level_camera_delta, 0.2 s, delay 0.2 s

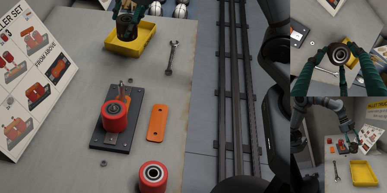R -58 586 890, -33 92 21, -85 -38 37, 78. Base. Camera 757, 1 73 68, 100 -1 0

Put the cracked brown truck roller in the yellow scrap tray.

R505526594501516501484 B500500500
